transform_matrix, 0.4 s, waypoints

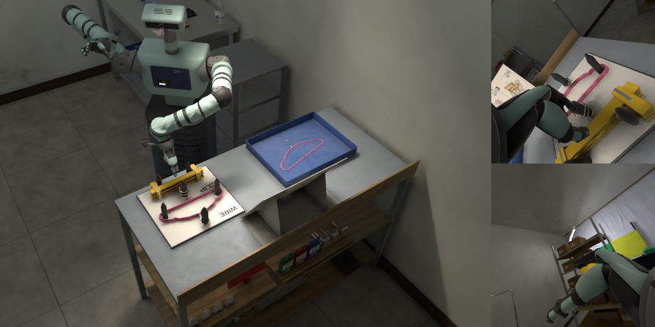R 407 -180 1411, 80 60 -6, 54 -67 51, 81, tips 13 -10 103, 18 89 104, 3 90 105. L 540 105 947, -9 -1 -100, -74 -66 7, 21, tips 13 -16 104, 13 -63 106, 6 -36 62. Base. Camera 1881 590 2349, -71 -9 -69, -14 99 2
right matrix: -0.266 0.537 0.801 0.407 0.437 -0.673 0.596 -0.180 0.859 0.509 -0.056 1.411; gripper: 0.081; thumb: 0.013 -0.010 0.103; index: 0.018 0.089 0.104; middle: 0.003 0.090 0.105
left matrix: 0.662 -0.744 -0.089 0.540 -0.747 -0.664 -0.007 0.105 -0.054 0.071 -0.996 0.947; gripper: 0.021; thumb: 0.013 -0.016 0.104; index: 0.013 -0.063 0.106; middle: 0.006 -0.036 0.062
base: 0.000 0.000 0.000

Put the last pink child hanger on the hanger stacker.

right matrix: -0.265 0.537 0.801 0.407 0.438 -0.673 0.596 -0.180 0.859 0.508 -0.057 1.411
left matrix: 0.662 -0.743 -0.091 0.540 -0.747 -0.665 -0.006 0.105 -0.056 0.072 -0.996 0.962; gripper: 0.022; thumb: 0.012 -0.015 0.104
